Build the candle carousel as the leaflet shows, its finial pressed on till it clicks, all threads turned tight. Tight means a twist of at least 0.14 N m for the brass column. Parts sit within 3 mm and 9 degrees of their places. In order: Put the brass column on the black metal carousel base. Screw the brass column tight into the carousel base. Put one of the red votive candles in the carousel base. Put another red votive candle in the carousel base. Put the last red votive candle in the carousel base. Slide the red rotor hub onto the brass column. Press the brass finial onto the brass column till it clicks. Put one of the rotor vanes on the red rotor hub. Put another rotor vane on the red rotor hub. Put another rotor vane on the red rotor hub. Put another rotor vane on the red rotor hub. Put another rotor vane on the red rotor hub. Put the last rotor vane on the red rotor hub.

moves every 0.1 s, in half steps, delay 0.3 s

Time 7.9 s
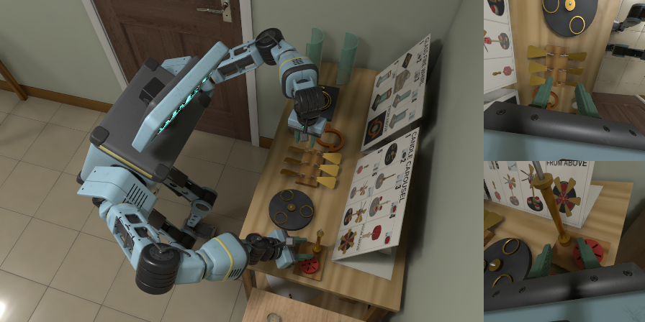C556 R533813371579557521526500403046e433738332 L534777451500600500410500543041e510734523

R529506508e509562498
R516504503e502532498
Re498514498
R500498500
R500498500500500500462
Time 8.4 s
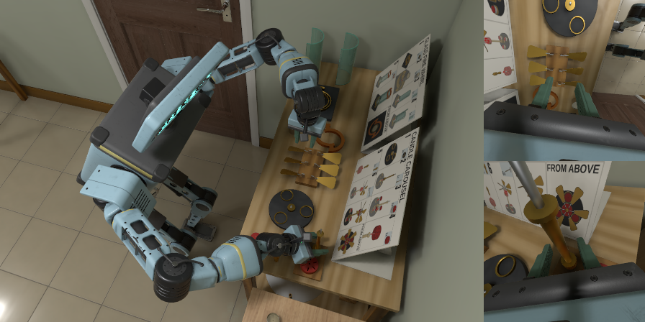C556 R545816375579557521526500403046e438756331 L534777451500600500410500543041e510734523

R500498500
hold
hold
hold
hold
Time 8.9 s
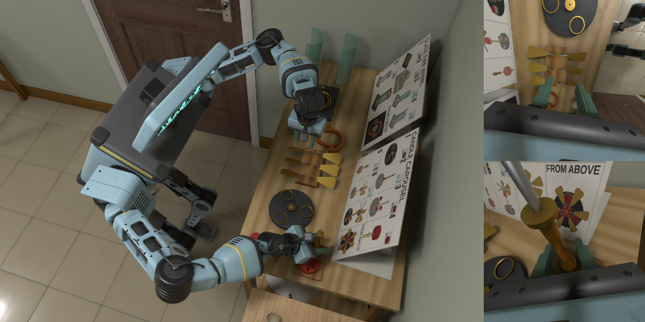C556 R546816375579557521526500403032e438756331 L534777451500600500410500543041e510734523

hold
R500494500
R500488500500500500504
R500478502
R500476502
R500480500
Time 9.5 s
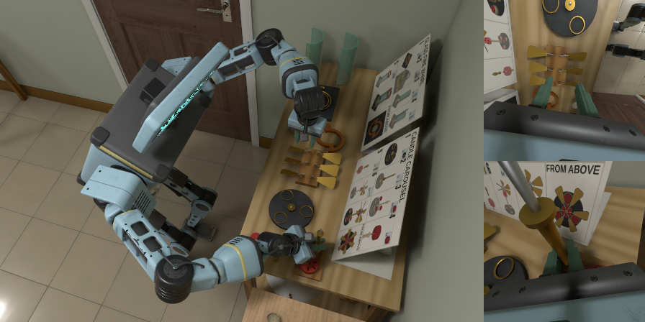C556 R546815375579557521526500403013e438756331 L534777450500600500410500543041e510734523

hold
hold
hold
R490482510500498500500
R476470525500494500500e486486491
R452470549500490500500e479492483
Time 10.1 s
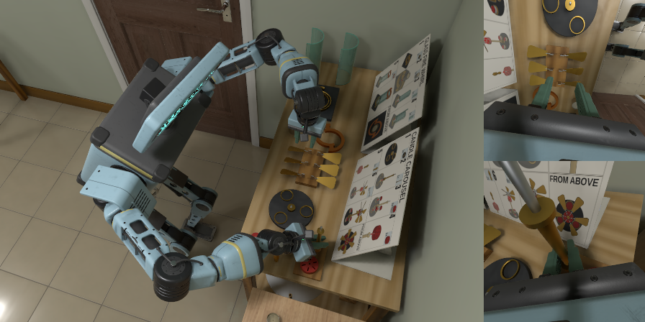C556 R546811375579557521526500403013e438753331 L534777451500600500410500543041e510734523

R431482571500484500500e477498483
R422492583500480500500e481502484
R420500585500478500500e486508491
R423502581500480500500e490514492
R431502573500484500500
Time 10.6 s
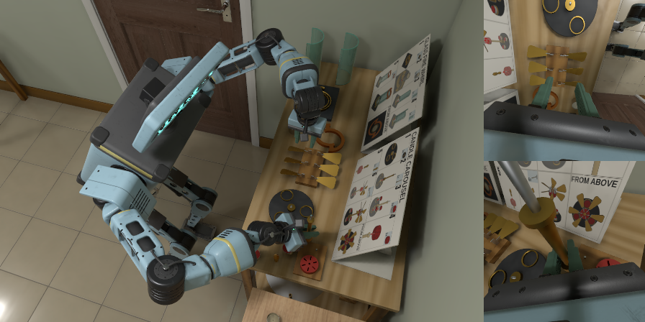C556 R536806385578557527533500406013e433751329 L534777450500600500410500543041e510734523

R447502554502490500500
R466500535500494502500
R484500517
R494500507500498500500
hold
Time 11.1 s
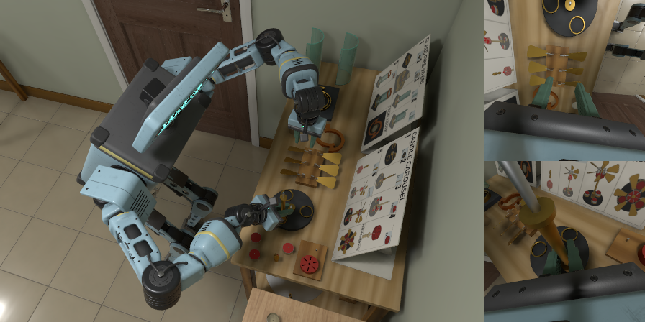C556 R517806405572557539547500412013e431753327 L534777451500600500410500543041e510734523

hold
B500501500
B502506500
B507513500
B510520500
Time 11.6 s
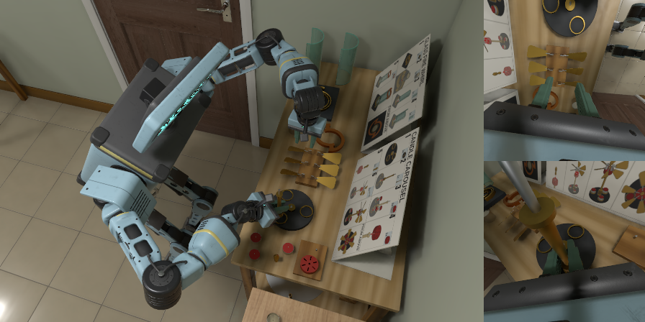C556 R516806407572557540548500412013e431753327 L534777450500600500410500543041e510734523

B511522500
B510519500
B506510500
hold
hold
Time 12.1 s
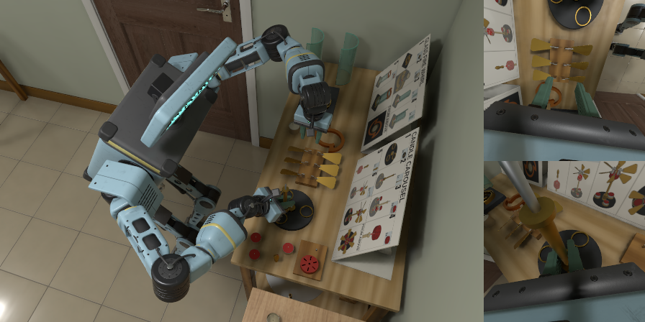C556 R522807412572557539548500412013e437753332 L540777456500600500410500543041e516734528

hold
hold
hold
hold
hold
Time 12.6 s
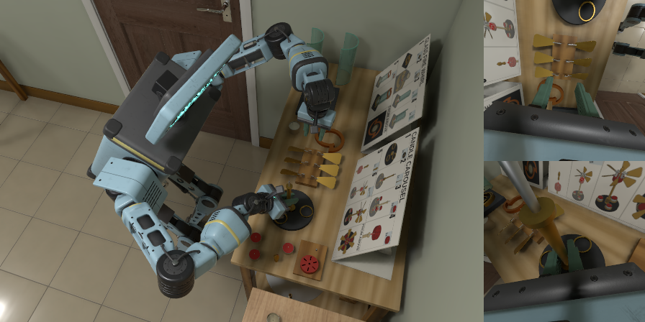C556 R524806414572557539548500412013e439753334 L542777457500600500410500543041e519734530

hold
R503502503
R507504506
R509504506
R509502504
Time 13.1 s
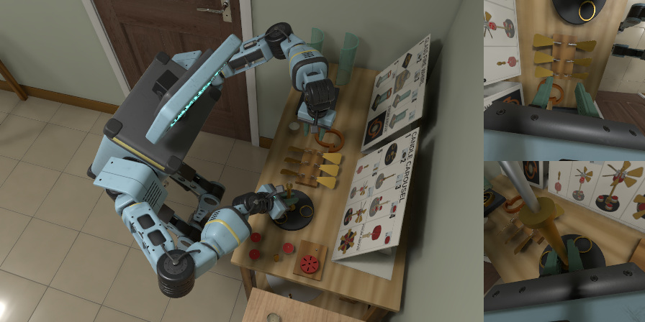C556 R524806414572557539548500412013e440753334 L542777458500600500410500543041e519734530

R507502504
R505504505
R505508503502500498500
R504508501
R500508500
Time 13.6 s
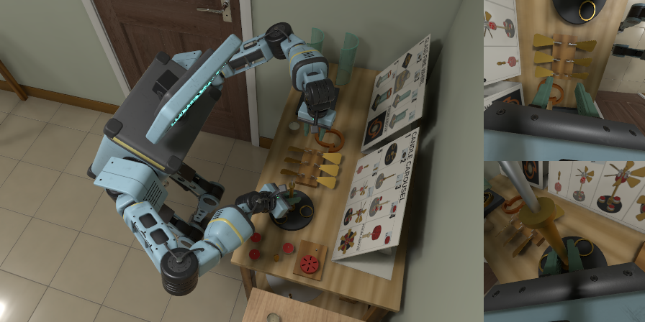C556 R526808415572557540548500412013e442754335 L542777458500600500410500543041e519734530

R498508500
R500512500
R502510500
hold
hold
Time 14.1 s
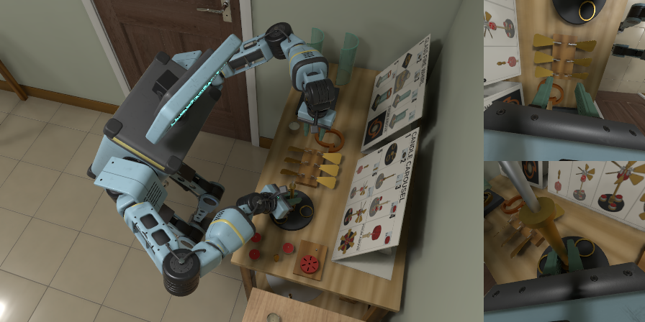C556 R527810416572557540548500412013e442757335 L542777458500600500410500543041e519734530

R500502500
R500502502500500500523
hold
R500500500
hold
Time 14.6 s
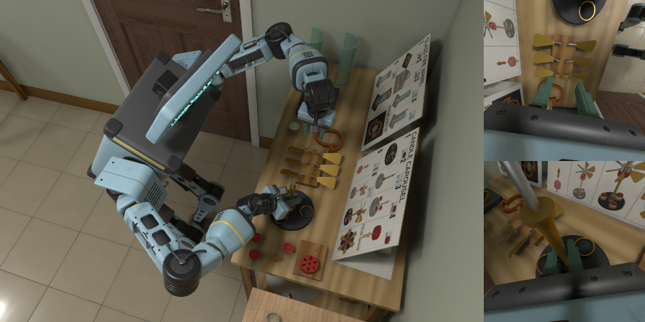C556 R527811416572556540548500412013e442757335 L542777458500600500410500543041e519734530

hold
hold
R478494489 L489500475
R456490476e459498473 L475500445500502500500
R438492464500502498500e441506462 L459500415500504500500
R429496458503506495508e424522457 L451500397500506500500
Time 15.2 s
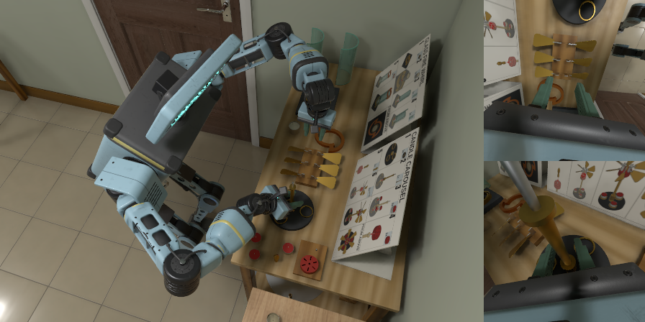C556 R527811416572556540548500412036e442757335 L542777458500600500410500543041e519734530

R423496440507516485500e400526451 L451500389500508498500
R422492417511526476508e379526455 L451500389500508498500
R431486397512530472500e363522462 L449502395500506500500
R448476384510530472504e362508474 L454498404498504500500
R459474378508524475500e364496486 L467500427498504500500
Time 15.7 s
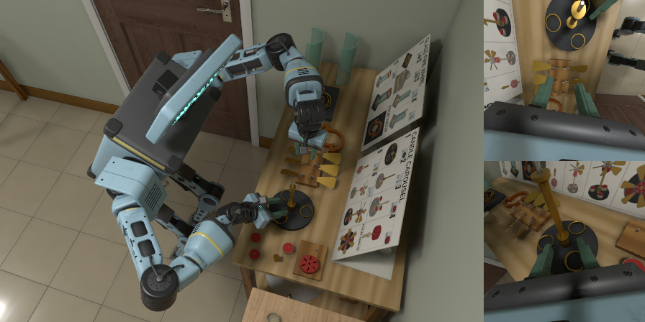C556 R511809405577552537543500410044e424760325 L532777436500600500412500547041e518732511

R465474380505518479500e365496497 L480502453
R463478381501510488500 L491500477
R458484384 L495500493500500500500
R458488401
R462492422
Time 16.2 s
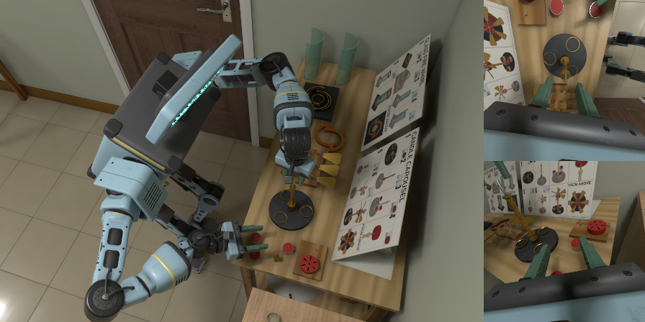C556 R495803372594528519519500402054e380763320 L521777413500600500414500551041e512731489

R468494433 L502500500
R471494445
R476496458
R487498477
hold
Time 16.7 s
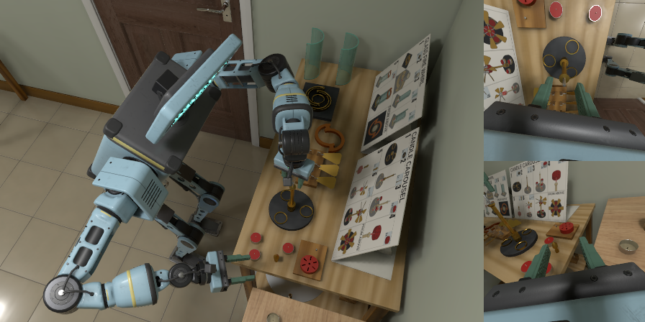C556 R485801351594527518519500402054e361766326 L521777413500600500414500551041e512731489

hold
hold
R500500500502500500500 L500518500500500500493
L500536502
L500544502
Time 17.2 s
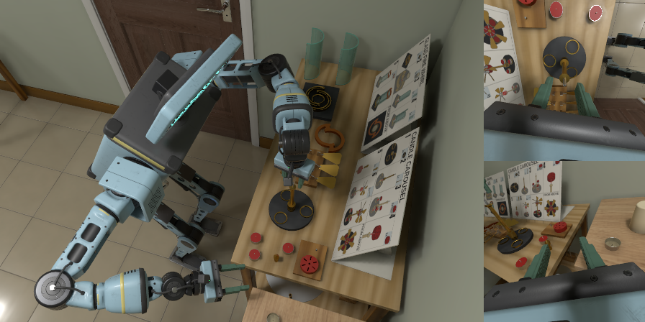C556 R482800345594528518519499402054e357763328 L521777413500600500414500551041e512731488

L500540500498500500497
L500536500
L500528500
L500516500
L500506500
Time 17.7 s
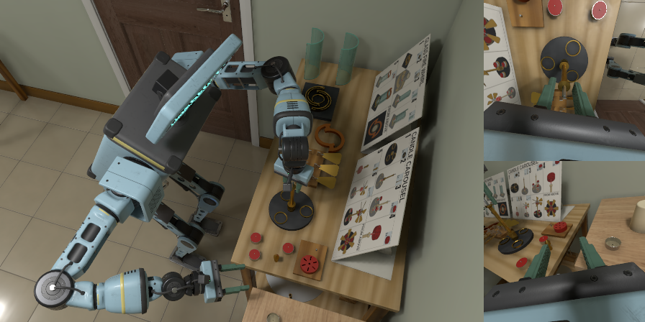C556 R482800345594528518519500402054e357763328 L521786413500600499414500551031e514735489

hold
L500500500500500500493
hold
hold
L500500500500500500493
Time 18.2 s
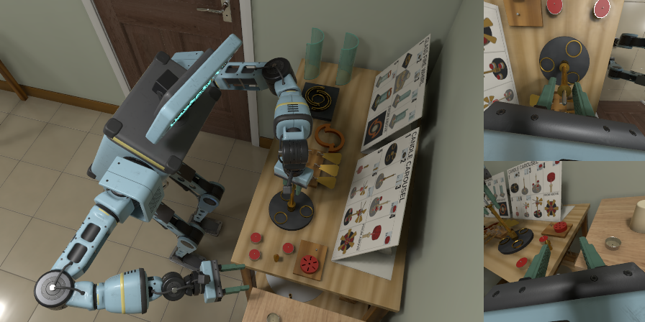C556 R482800345594528518519500402054e357763328 L521789413500600499414501551031e515737490

hold
L500500500500500500493
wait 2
L500500500500546500504
L500500500500594500500
L500500500500614500500
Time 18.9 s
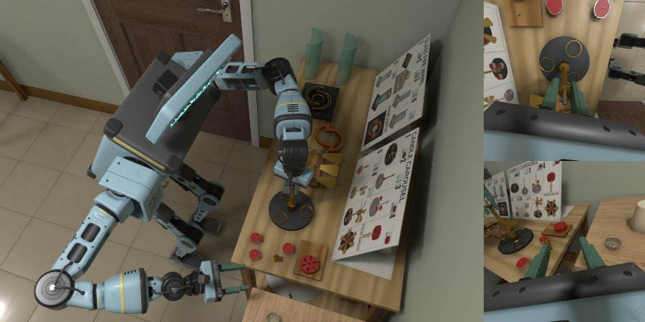C556 R482800345594528518519500402054e357763328 L521789413500600499414501551022e515737490

L500500500500616500500
L500500500500616500500
L500500500500614500500
L500500500500614500500
L500500500500616500500
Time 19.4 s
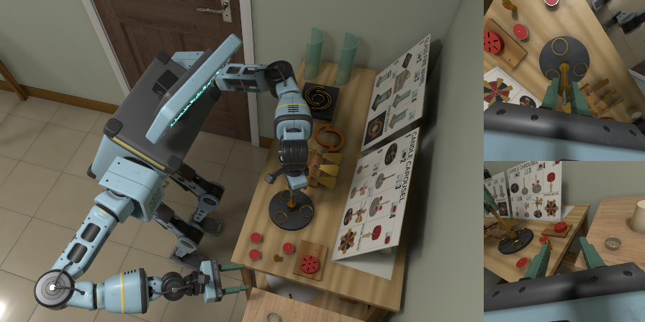C556 R482800345594528518519500402054e357763328 L521789413500600499493501600022e516741490

L500500498500616500500
L500500498500616500500
L500500498500616500500
R500500500 L500500498500616500500e500502502
L498500498500616500500
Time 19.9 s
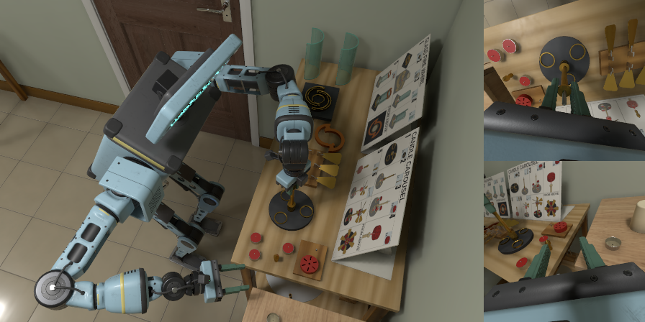C556 R482800345594528518519500402054e357763328 L521789413500600500578500563022e517744489

L498500498500614500500
L498500498500614500500
L498500498500616500500
L498500498500616500500
L498500498500616502500
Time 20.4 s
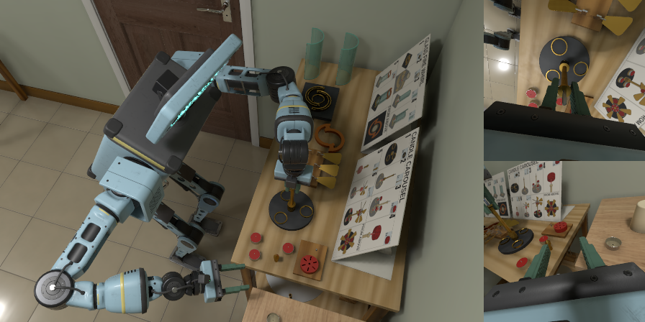C556 R482800345594528518519500402054e357763328 L521789413500600500588500453022e517746489

L498500500500616502500
L498500500500616500500
L498500500500616500500
L498500500500616500500
L498500500500616500500
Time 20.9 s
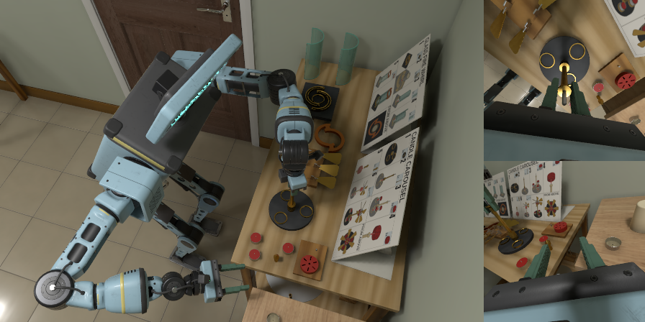C556 R482800345594528518519500402054e357763328 L521789413500600500512500401022e517748489

L498500500500616500500
L498500500500616500500
L498500500500608502500
L498500500500568500500
L498500500500526500500
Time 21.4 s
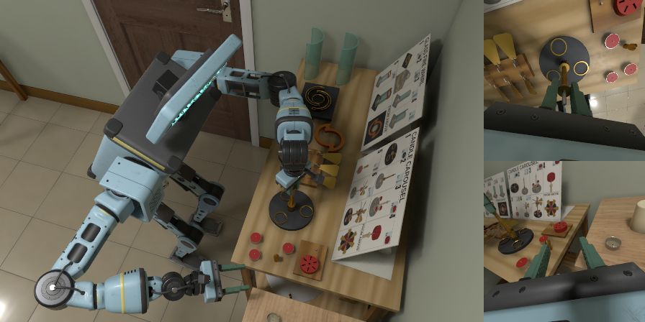C556 R482800345594528518519500402054e357763328 L521789413500600500419500441022e517750488

hold
hold
L498500500500450500510e497470505
L498500500500400500507
L500500500500380500500
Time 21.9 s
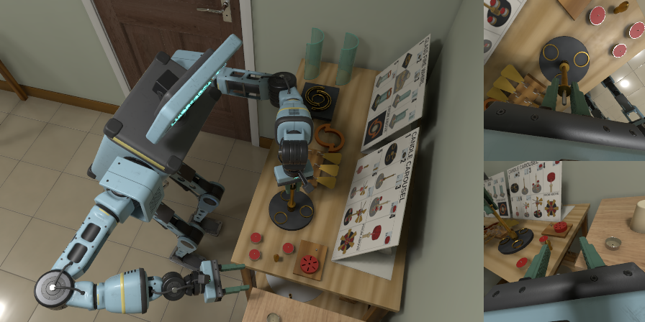C556 R482800345594528518519500402054e357763328 L521789413500600500402500479022e517751488

L502500500500378502500
L502498500500378500500e497486503
L500500500500380500500
L500500500500380500500
L500500500500378500500
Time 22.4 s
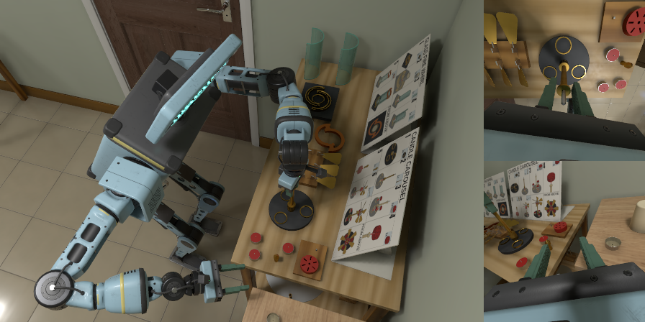C556 R482800345594528518519500402054e357763328 L521789413500600499457499410029e517746489

L500500500500378500500
L500500500500380500500e497486503
L500500500500380500500
L500500500500380500500
L500500500500380500500
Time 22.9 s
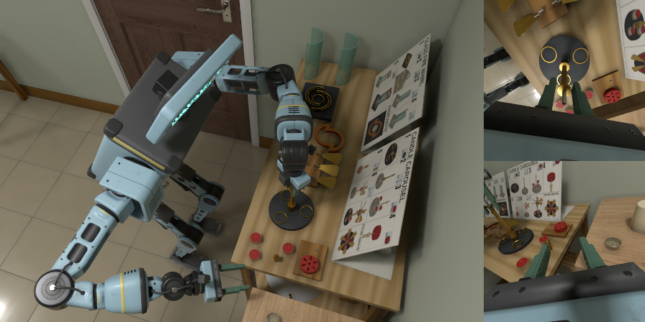C556 R482800345594528518519500402054e357763328 L521789413500600499562500422029e516743489

L500500500500380500500e496482501
L500500500500380500500
L500498500500378500500
L500500500500380500500
L500500500500380500500
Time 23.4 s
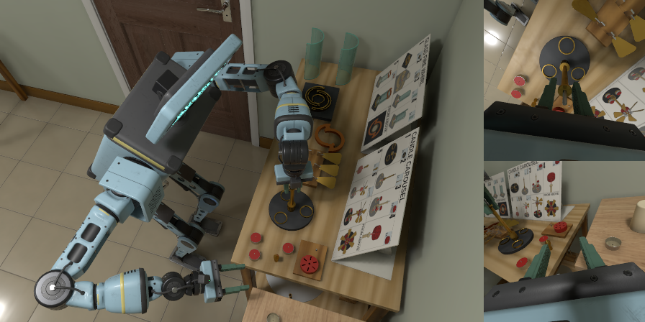C556 R482800345594527518519500402054e357763328 L521789413500600499598500521029e516740490

L500500500500384500500
L500500500500388500500
L500500500500386500500
L500500500500382500500
L500500500500380500500
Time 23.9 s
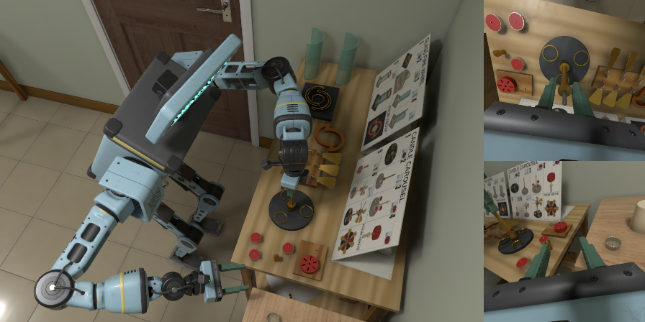C556 R482800345594528518519500402054e357763328 L521789413500600499527501596029e514736490

L500500500500380500497
L500498500500380500500
L500500500500382500493
L502498500500418500500
L500500500500466500493
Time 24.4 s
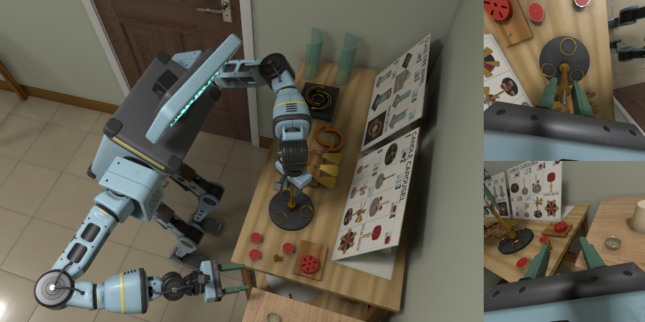C556 R482800345594528518519500402054e357763328 L521789413500600499427501568025e513732490

hold
L500500500500504500500
L500500502500542500500
L500500502500588500500
L500500500500614500500
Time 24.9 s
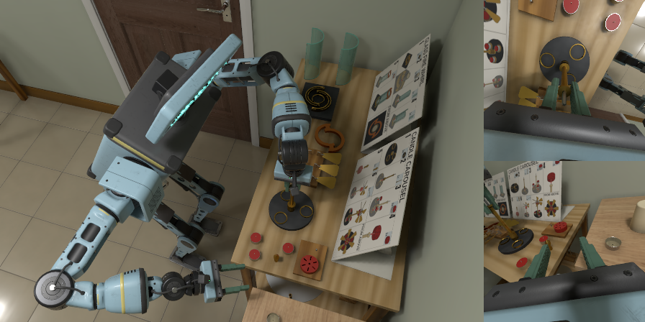C556 R482800345594528518519500402054e357763328 L521789413501600500404501527022e511729489

L500500500500620500500
L502500500500622500500e506514501
L502500500500622500500
L502500500500622500500
L502500500500620500500
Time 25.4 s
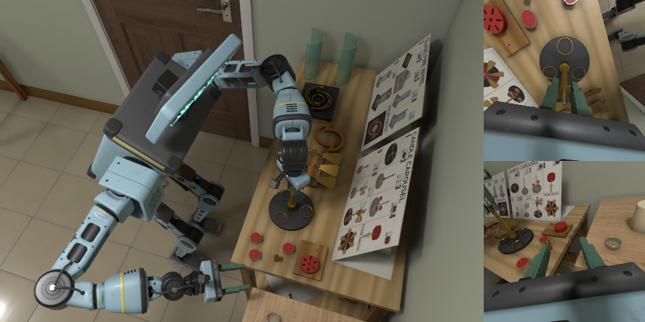C556 R482800345594528518519500402054e357763328 L521789413500600499469501595021e514734490

L502500498500620500500
L500500498500622500500
L500500498500622500500
L500500498500622500500
L500500498500622500500e502510498
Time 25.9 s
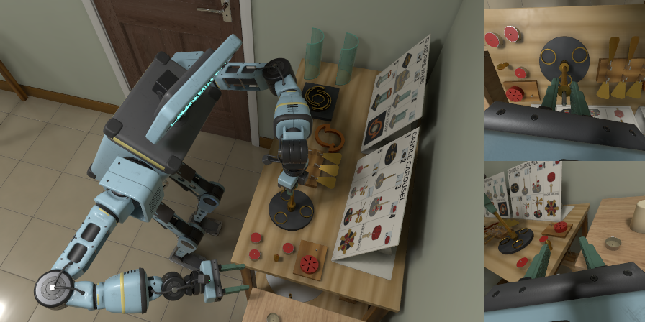C556 R482800345594528518519500402054e357763328 L521789413500600499564501577021e515738490

L500500498500622500500
L498500498500622500500
L498500498500622500500
L498500498500620500500
L498500498500622500500
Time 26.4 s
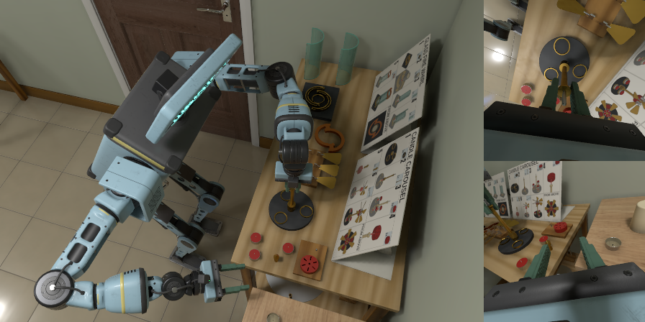C556 R482800345594527518519500402054e357763328 L521789413500600500597500476021e516742490

L498500498500622500500
L497500497500622502500
L497500497500620502500e500504502
L496500499500618500500
L496500499500616500500
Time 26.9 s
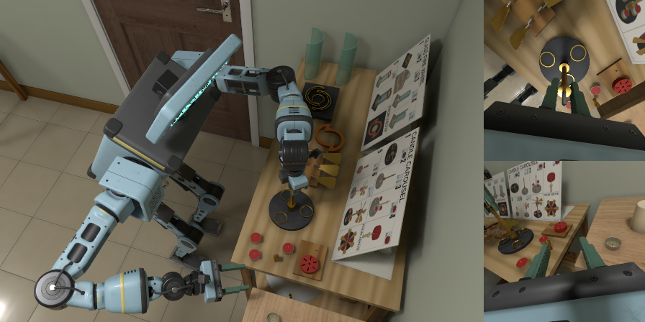C556 R482800345594528518519500402054e357763328 L522789413500600500521500402021e517745489

L496500499500616500500
L498500500500616500500
L498500500500616502500
L498500502500590500500
L498500502500546500500
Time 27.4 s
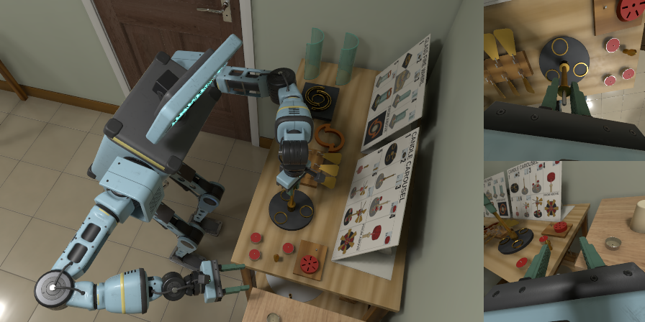C556 R482800345594528518519500402054e357763327 L521789413500600500424500435021e517747489

hold
hold
hold
L498500502500452500510
L498500502500404500507
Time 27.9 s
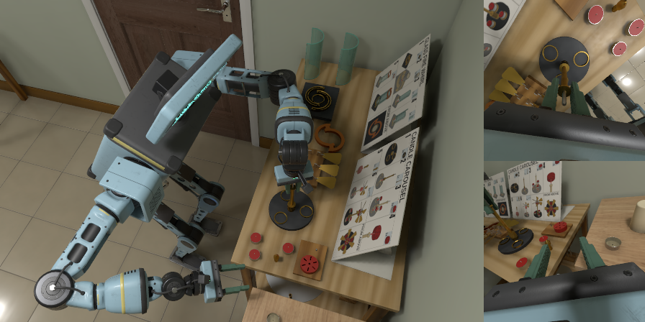C556 R482800345594528518519500402054e357763327 L521789413500600499402500483021e517748489

L500500500500384500500e498488502
L502500500500384502500
L500500500500384502500
L500500500500384500500
L500500500500382500500
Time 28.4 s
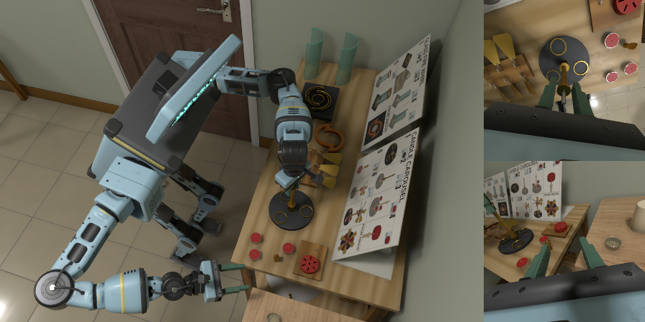C556 R482800345594528518519500402054e357763328 L521789413500600500433500426028e517747489

L500500500500380500500
L500500500500380500500e498486502
L500500500500378500500
L500500500500378500500
L500500500500378500500
